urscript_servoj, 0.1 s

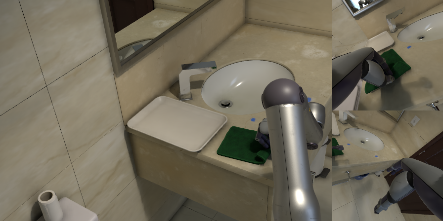R joints -23 10 112 -48 38 47, 507 -184 1066, 0 0 -100, 100 5 0, 106, tips 16 -12 136, 28 115 137, 5 116 138, -18 116 134. L joints -18 45 116 -97 57 159, 597 160 841, 24 -1 -97, -53 -84 -12, 0, tips 18 -37 137, 22 -50 132, 6 -51 131, -12 -56 131. Camera -530 435 1814, 81 6 -58, 0 -99 -10
servoj([-0.3948, 0.1744, 1.9478, -0.8443, 0.6590, 0.8240]) # right
rq_move(0) # right
set_thumb([0.016, -0.012, 0.136]) # right
set_index([0.028, 0.115, 0.137]) # right
set_middle([0.005, 0.116, 0.138]) # right
set_ring([-0.018, 0.116, 0.134]) # right
servoj([-0.3099, 0.7881, 2.0243, -1.6843, 0.9918, 2.7739]) # left
rq_move(255) # left
set_thumb([0.018, -0.037, 0.137]) # left
set_index([0.022, -0.050, 0.132]) # left
set_middle([0.006, -0.051, 0.131]) # left
set_ring([-0.012, -0.056, 0.131]) # left

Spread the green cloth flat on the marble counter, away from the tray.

servoj([-0.3945, 0.1742, 1.9482, -0.8441, 0.6581, 0.8240]) # right
servoj([-0.3454, 0.8092, 2.0533, -1.6783, 1.0043, 2.8287]) # left
set_thumb([0.018, -0.041, 0.137]) # left
set_index([0.022, -0.048, 0.131]) # left
set_middle([0.005, -0.048, 0.129]) # left
set_ring([-0.012, -0.057, 0.131]) # left
